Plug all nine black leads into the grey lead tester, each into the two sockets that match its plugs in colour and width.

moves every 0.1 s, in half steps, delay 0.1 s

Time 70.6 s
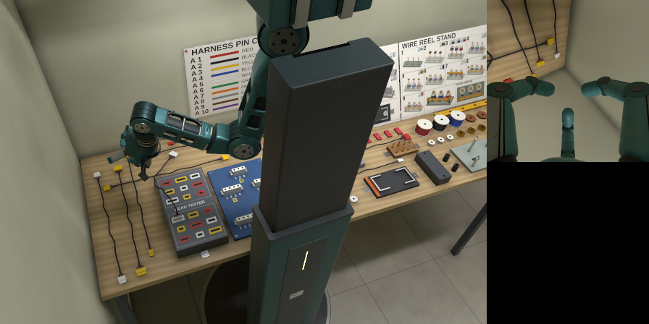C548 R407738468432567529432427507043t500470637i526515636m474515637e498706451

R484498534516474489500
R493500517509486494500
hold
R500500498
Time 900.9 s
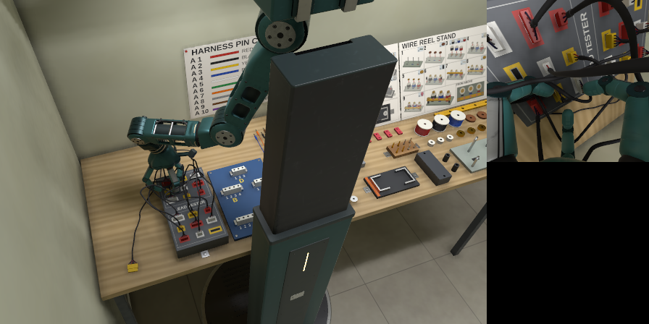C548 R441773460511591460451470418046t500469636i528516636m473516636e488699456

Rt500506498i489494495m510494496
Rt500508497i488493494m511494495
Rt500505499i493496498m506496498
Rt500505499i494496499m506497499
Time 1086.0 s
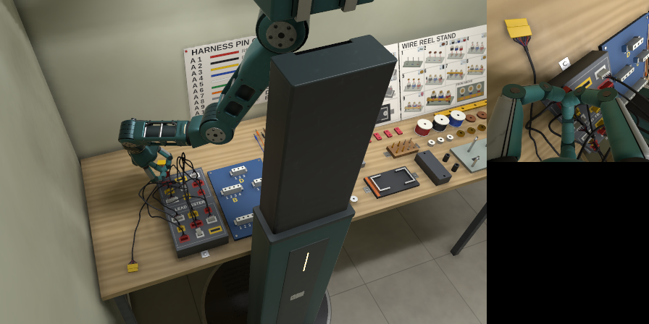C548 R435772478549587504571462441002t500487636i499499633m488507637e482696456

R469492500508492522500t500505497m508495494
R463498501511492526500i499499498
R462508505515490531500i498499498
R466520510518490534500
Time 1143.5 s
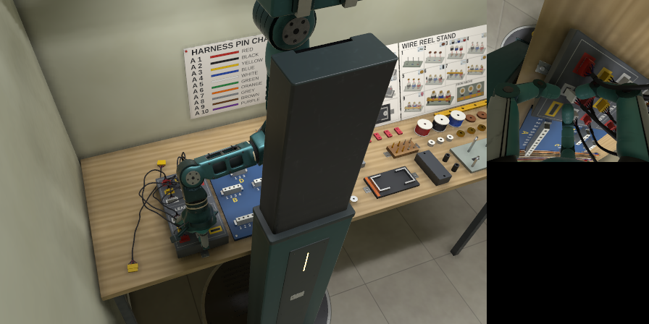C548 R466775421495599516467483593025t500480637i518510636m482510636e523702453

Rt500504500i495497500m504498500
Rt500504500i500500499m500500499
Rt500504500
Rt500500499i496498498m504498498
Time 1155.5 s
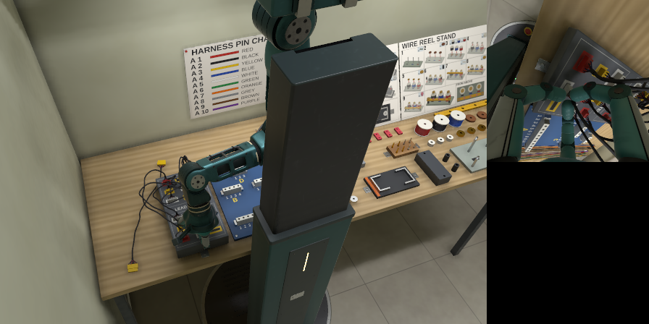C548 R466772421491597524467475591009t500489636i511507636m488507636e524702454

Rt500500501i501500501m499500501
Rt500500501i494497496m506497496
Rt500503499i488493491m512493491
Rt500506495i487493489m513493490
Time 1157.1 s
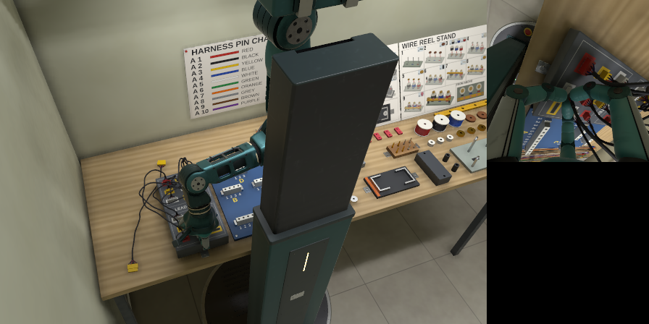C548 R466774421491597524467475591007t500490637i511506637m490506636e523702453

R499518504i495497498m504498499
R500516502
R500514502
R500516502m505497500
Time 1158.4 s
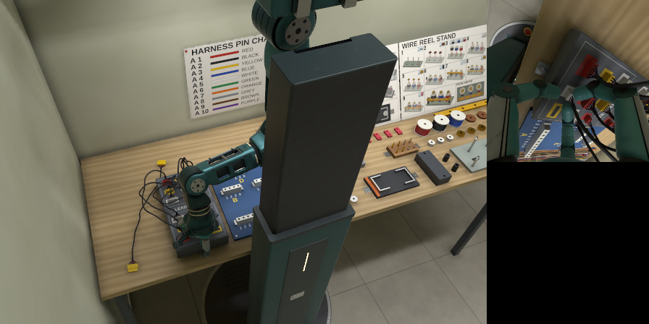C548 R466776421491597524467475591023t500479637i516509636m483510637e523702453

R502492500
R500492498i501500500
R501492494i499499500
R502490490
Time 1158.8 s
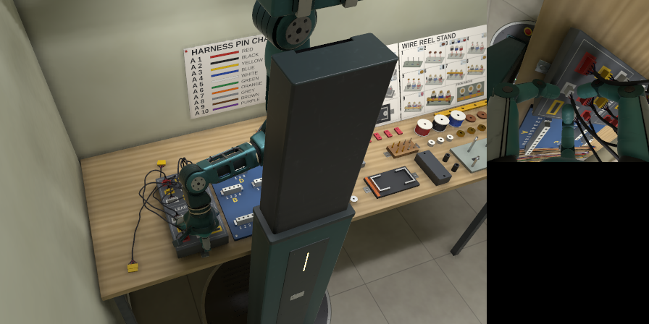C548 R467774421491597524467475591028t500479637i520512637m481511637e523702454

R506488487
R507488485
R504492489
hold
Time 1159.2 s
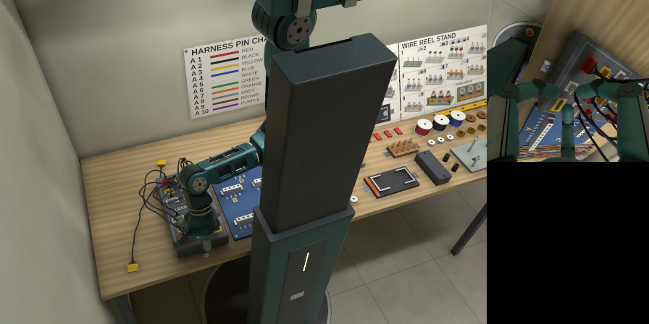C548 R468771418491597524467475591027t500479637i519511636m481511637e523702454

R500500500
hold
R502500498
R510494488498500498500
R522486478494500497500
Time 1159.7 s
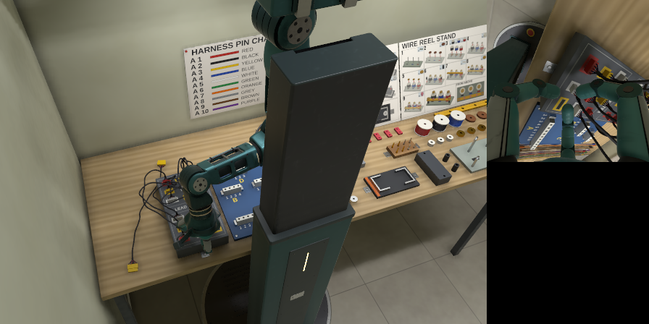C548 R468771417491597524467475591027t500479637i519511636m481511637e523702454

R544486484492500497500
R561488501
R565494520498498500500
R563498536502494500500
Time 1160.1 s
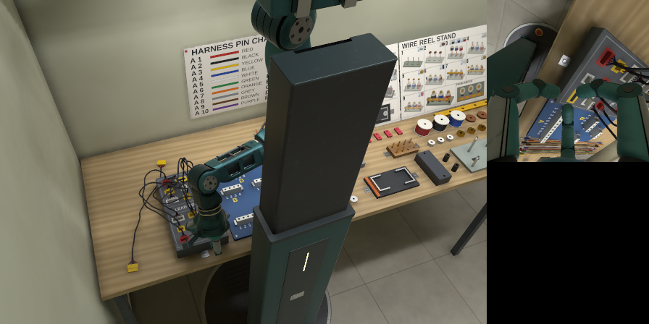C548 R477768414493598520467479592027t500479637i519511636m481511637e528701458

R556500549506490501500
R545502553508486501500
R528504546507484497500
R514504535505486495500
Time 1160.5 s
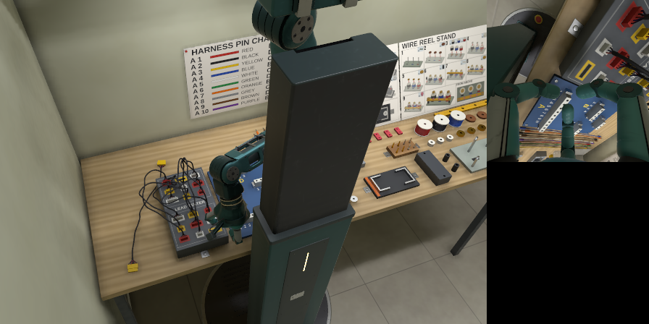C548 R489768424490597523460475588027t500479637i519511636m481511637e538698467

R505502519503492496500
R501500506
hold
hold
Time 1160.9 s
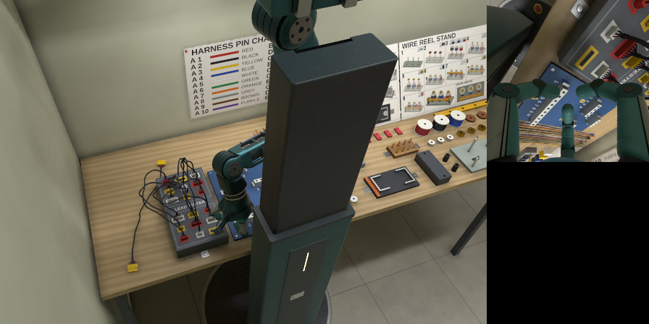C548 R491768429491597524454475585027t500479637i519511636m481511637e541697467

hold
R480506500496516509500t500503500i498499500m503498500
R462510499493528517500t500505500i496498500m505497500
R458510498494522511500i496498500
R460510497t500501500i498499500m501499500
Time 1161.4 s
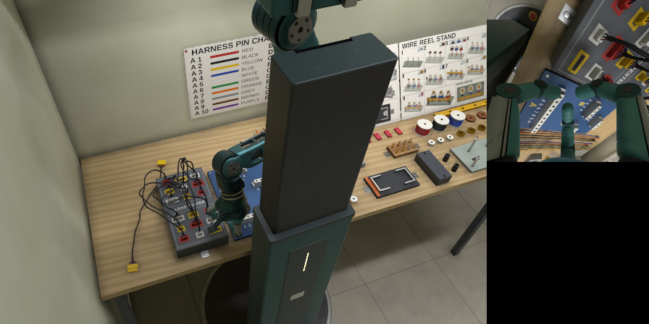C548 R486769429488597523465474590022t500481637i517510636m484509637e542697466

R464510499t500503497i494497496m506497496
R467508504t500501500i498499500m501499500
R472506509t500502499i496498498m504497498
R478504510t500506497i492495495m509495494
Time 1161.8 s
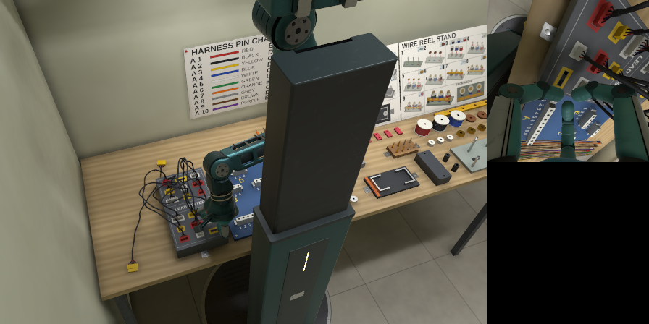C548 R478771429487597522469475592013t500485635i513507635m488507635e538699461

R488502508t500500501i501500501m499501501
hold
hold
hold
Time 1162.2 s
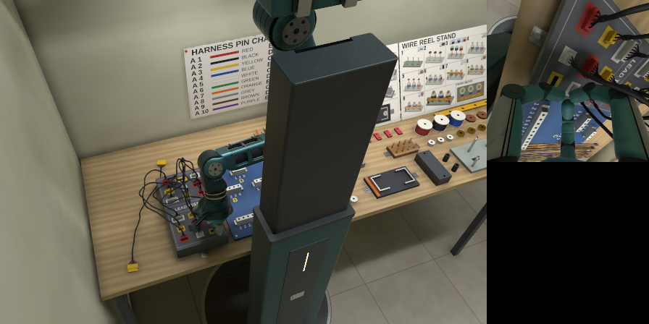C548 R475772430487597522468475592010t500486636i511506635m489506635e537699458

hold
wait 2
R498500498
hold
hold
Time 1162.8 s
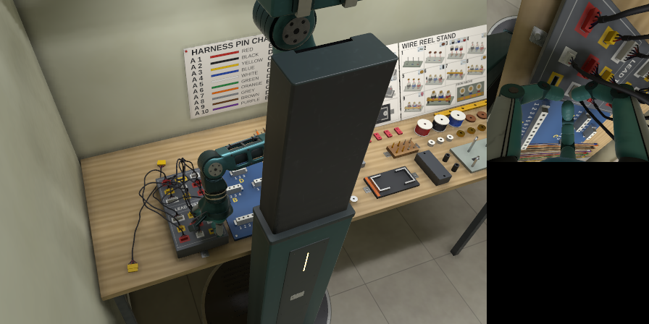C548 R475772430487597522469475592013t500485636i513507636m487507636e537699458

hold
R497500508
R496502513
R496504513
R498504512
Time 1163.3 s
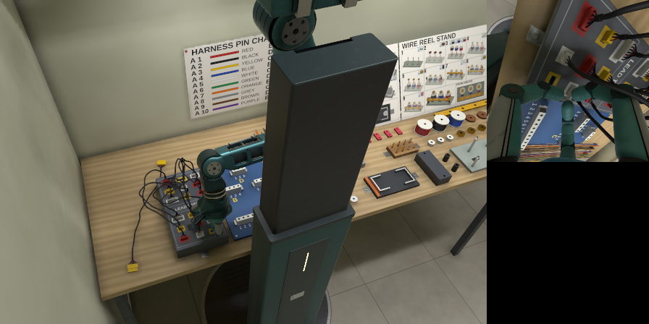C548 R474772432487597522469475592013t500485636i513507636m487507636e537699458

R498506510i501500501
R499508506
R500508502
R500510500
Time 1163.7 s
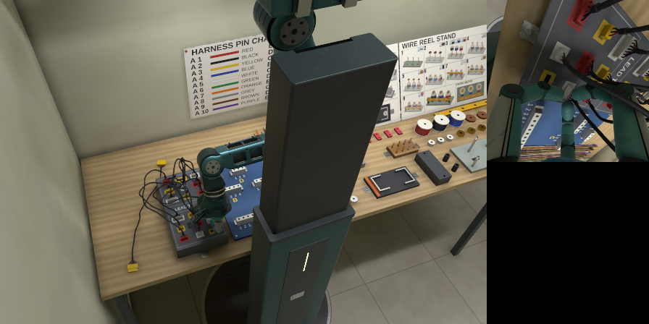C548 R474774434487597522469475592014t500485637i513508637m487507636e537699457

R500510500502500498500
R500512500
R500512500501500496500m499500502
R500512500501500494500i499499500
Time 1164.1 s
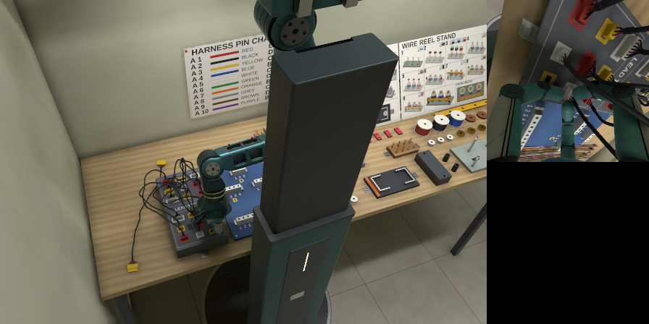C548 R474775434487596523468474591015t500485637i514508637m487507635e537699457

R500514500m499500503
R500516502501500496500
Ri498499501m500500504
hold
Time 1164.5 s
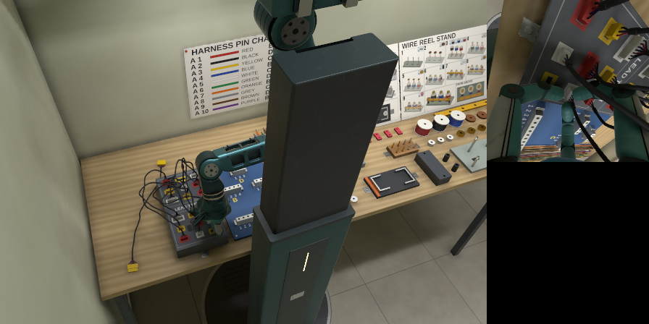C548 R475775434490597523468474591015t500485637i514508635m486508635e535700456

Ri498499502
Rm500500504
R498512502t500496500i502501503m496502505
R498508500m495503505
R498502500i503502503
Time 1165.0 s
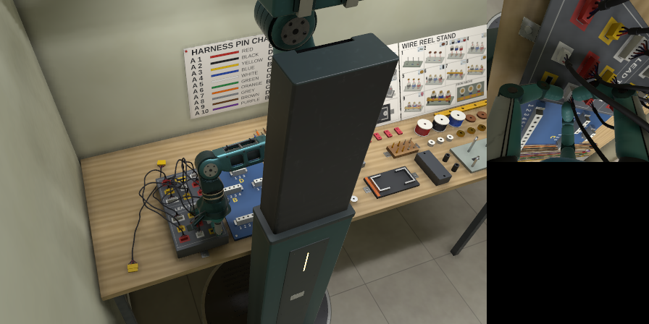C548 R475775434490597524468475591017t500482637i514508635m486508635e535700456

R500494502500498498500m494503505
R500490500i504502502
R501488496m499501500
R504488491m502499497
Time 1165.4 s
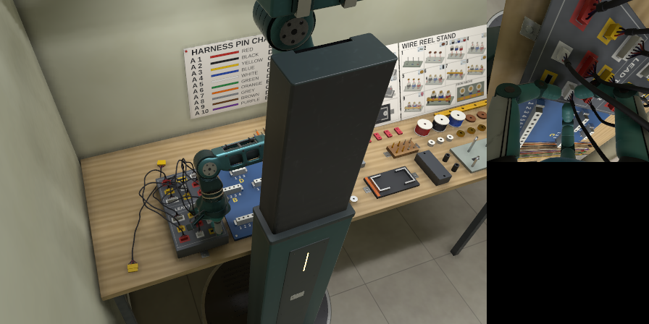C548 R475774433491597524467475591024t500481637i517510638m481511640e535700456

R507490485
R508492479i500500499
R514494480
R521494484
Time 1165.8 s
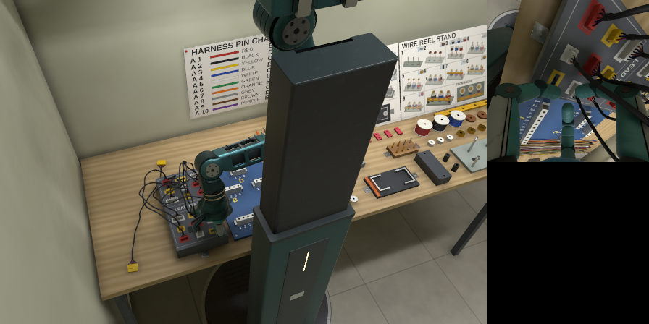C548 R476772430491597524467475591024t500481637i518510638m483510637e535700458

R532492492i499500499
R543492500500498498500
R554488504503486496500
R558486505503474494500
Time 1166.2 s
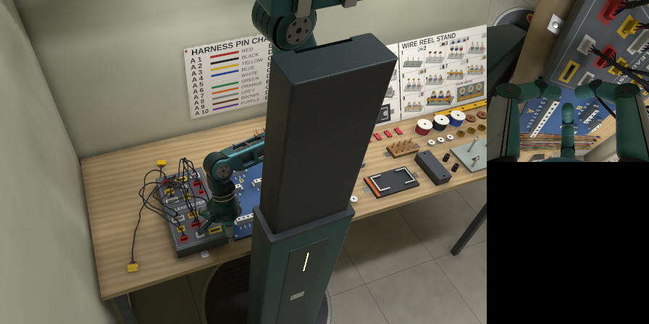C548 R484770428491597524465474590023t500481637i517510637m483510637e538698462

R538490503501480494500
R512496500501492496500
hold
R498500500500500500500
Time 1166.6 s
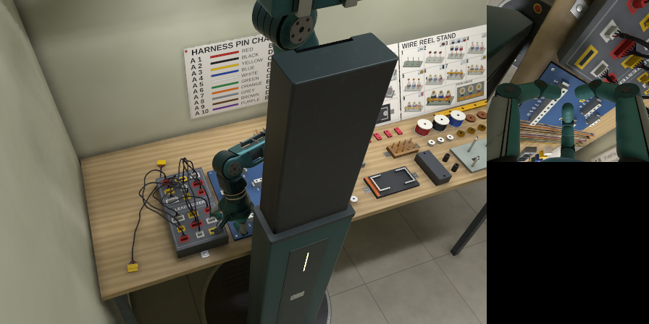C548 R491768429491597524454474585023t500481637i517510637m483510637e541697467

R499502504500498500500t500497500i502501500m498501500
R502502521506486501500t500491500i507504500m493504500
R503502541512472502500t500490500i508505500m492505500
R499502561516458501500
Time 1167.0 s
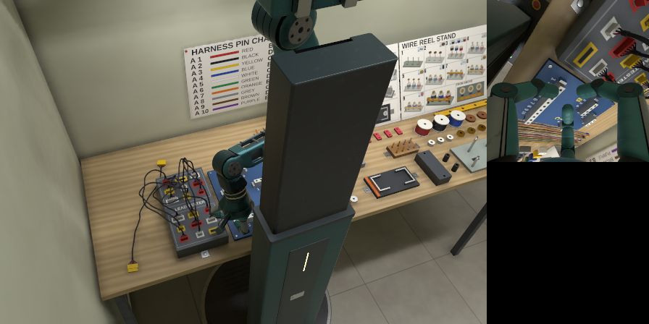C548 R491768432489596526448472581033t500475637i521512637m479512637e542697467

R495504572518450501500
R489504571516450499500
R482504564515454497500
R479506559513458494500
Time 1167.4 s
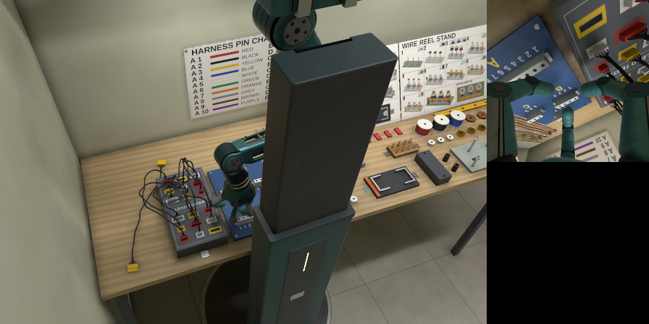C548 R489769447478593531424464554043t500470637i526515637m474515637e547695464

R477506557511460494500
R476504555509462494500
R476502551507464495500
R477500549503464494500
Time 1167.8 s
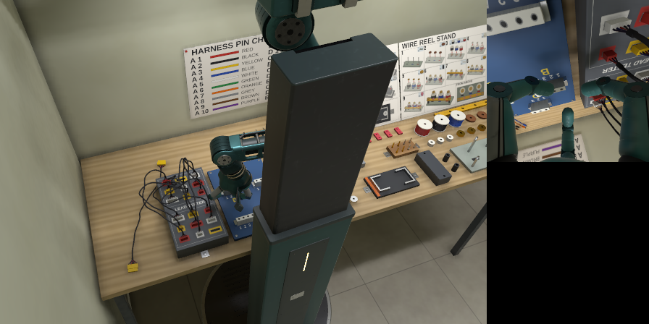C548 R484770459473592529410465526043t500470637i526515637m474515637e548696455

R477500547503464494500
R477500547503464494500
R479500549501464492500
R479498549499462492500
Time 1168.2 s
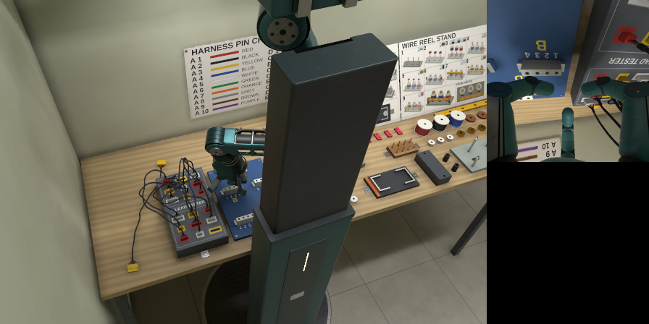C548 R480770469470593522405469500043t500470637i526515637m474515637e545697447

R481496547498462491500
R485496550498462491500
R487496550496460491500
R486494554496458489500
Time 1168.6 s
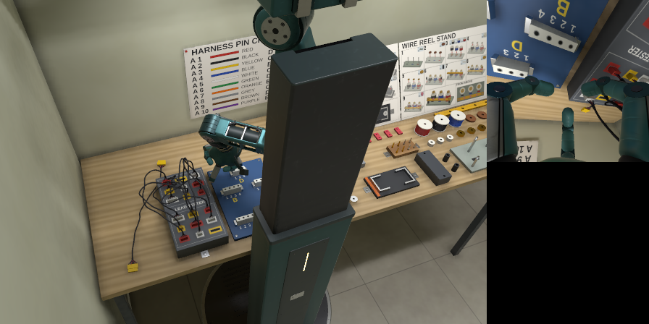C548 R476769479471595511407475474043t500470637i526515637m474515637e537699442

R485492558498456487500
R479488561501450484500
R472484564502446480500
R466484565504444478500
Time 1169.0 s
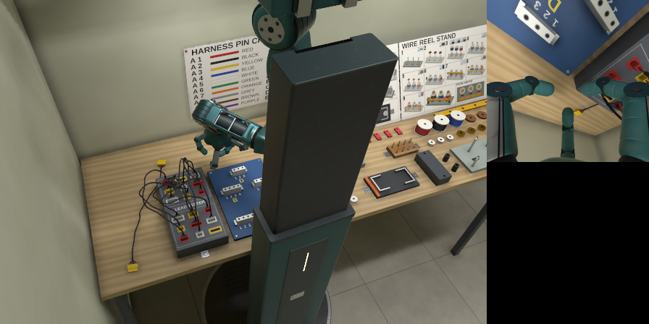C548 R472767492480598500420483442043t500470637i526515637m474515637e526701444

R459484560508444477500
R445484547514446478500
R433482532520446481500
R425484523524446482500
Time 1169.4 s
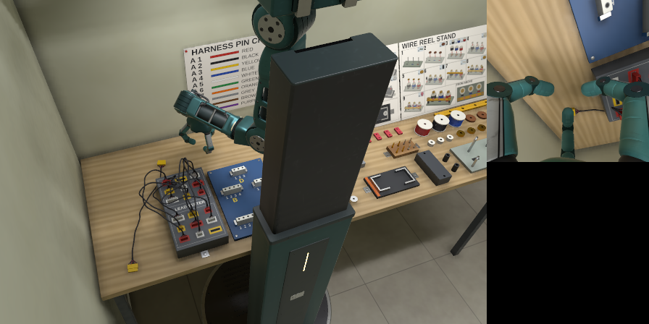C548 R462764504496600502449500414043t500470637i526515637m474515637e513702453

R420488516525448484500
R412500494526456489500
R405514472527464495500
R402522458529468499500
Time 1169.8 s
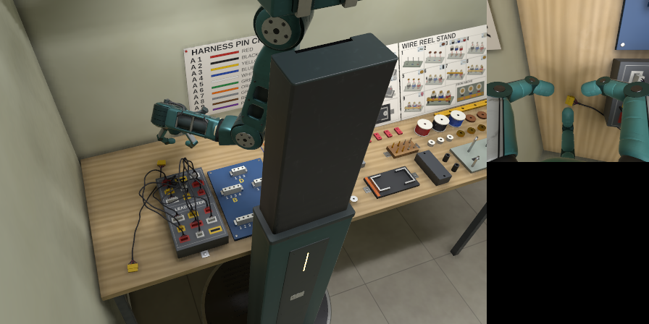C548 R444763505504598521484522404043t500470637i526515637m474515637e503701456

R407524452527472499500
R426520460520478500500
R448514472514484501500
R474508485506492501500
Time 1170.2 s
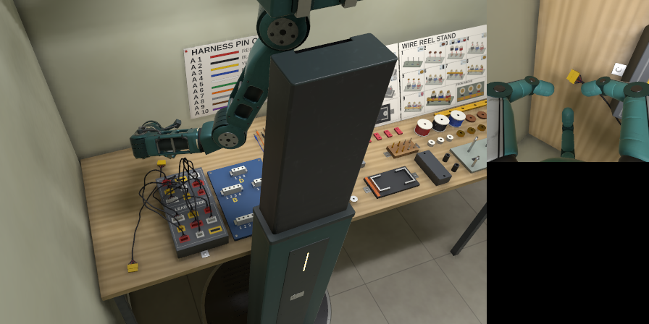C548 R426767497499592539503539408043t500470637i526515637m474515637e489697453

hold
hold
hold
hold
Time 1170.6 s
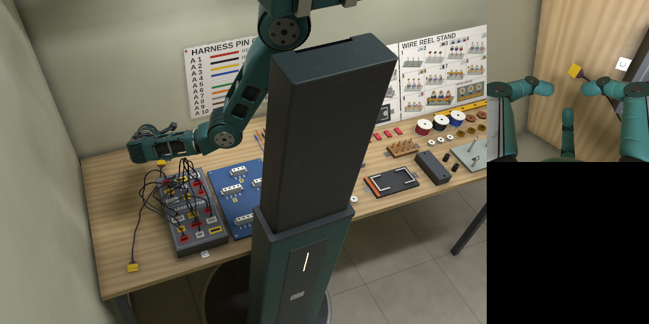C548 R424768496498591540504540409043t500470637i526515637m474515637e486696452

R500502500
R500512500e500512500
R500526500e500526500
R500534500e502538500
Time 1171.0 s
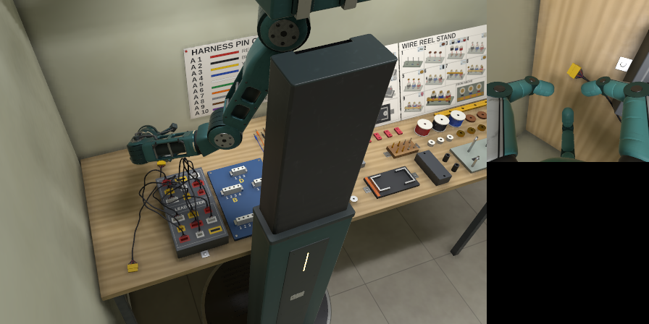C548 R424770496498592540504540409043t500470637i526515637m474515637e486697452

R500532500e502536500
R500520500e502524500
hold
hold
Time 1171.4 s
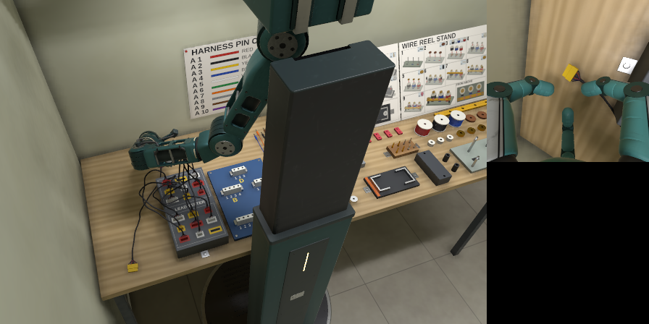C548 R424775496498592540504540409043t500470637i526515637m474515637e486704452

hold
hold
R505518515500498500500
R513536531
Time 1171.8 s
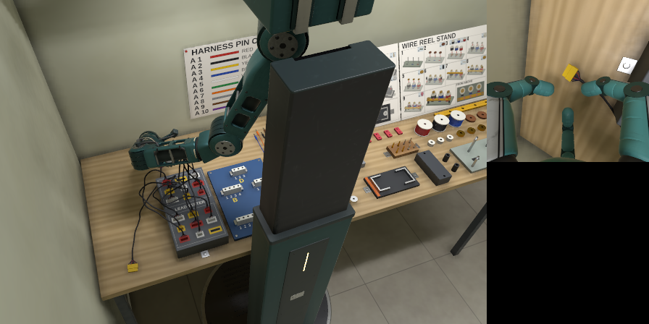C548 R424776496498592540505540409043t500470637i526515637m474515637e486704452

R514540533
R509534526502498500500
R507528520
R504522513
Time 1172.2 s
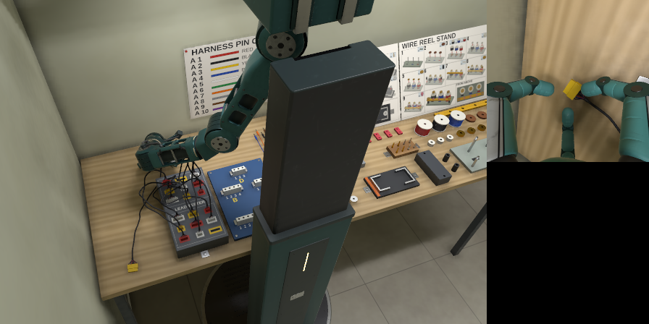C548 R427784503498591541506541409043t500470637i526515637m474515637e484703455

R502516509
R502512502
R500508500
hold
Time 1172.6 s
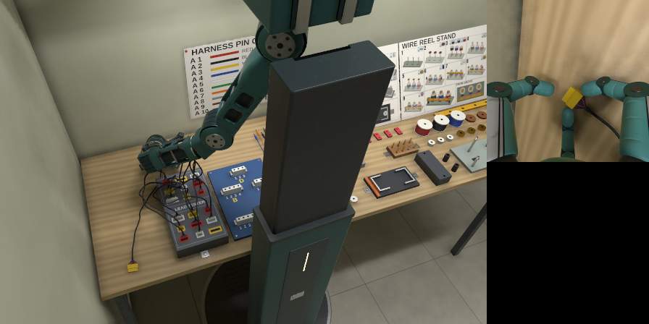C548 R427787504498591541506541409043t500470637i526515637m474515637e481702456

R500502500
Rm499500500
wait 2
Rt500504500i498499500m502499500
Rt500510500i493496500m507496500
Rt500512500i490494500m510494500
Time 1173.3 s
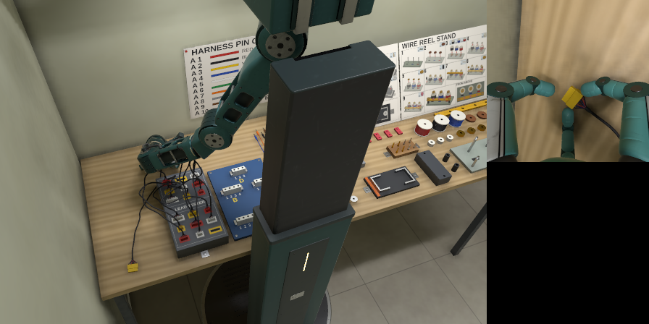C548 R427787504497591541506541409040t500472637i524514636m476514636e480701456

Rt500510500i490494500m510494500
Rt500508500i501500499m499500499
R502504500t500496499i496498497m504498497
Rt500499496i489494492m511494492
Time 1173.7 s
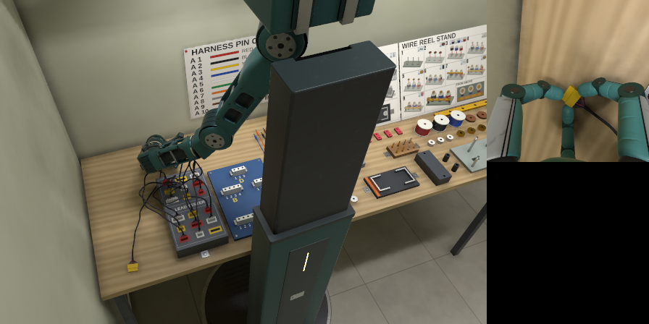C548 R427787504497591541506541409027t500485637i522513638m478512638e481701456

Rt500504493i483490488m517490488
Rt500510492i479488484m522488484
Rt500507495
Rt500503499
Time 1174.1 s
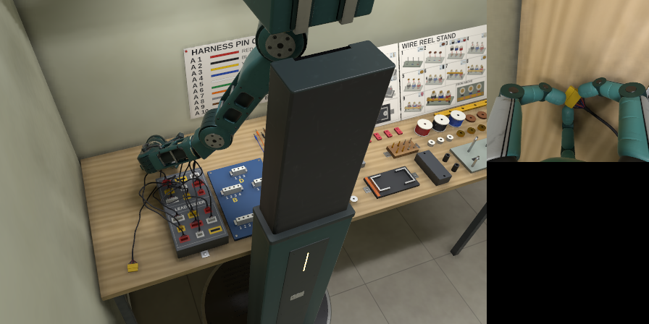C548 R427787504497591541506541409024t500489629i522513637m479512637e481701456

Rt500500501
Rt500499502
hold
hold
Rt500500499
hold
hold
Rt500500501
Rt500500501
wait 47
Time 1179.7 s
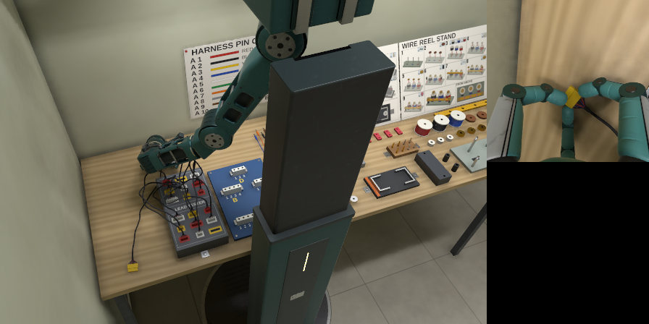C548 R427787504497591541506541409024t500490630i522513637m478512637e481701456

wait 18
R501496504496502499500
R504486509490506498500
R511468526482520501500
R523452543473534501500
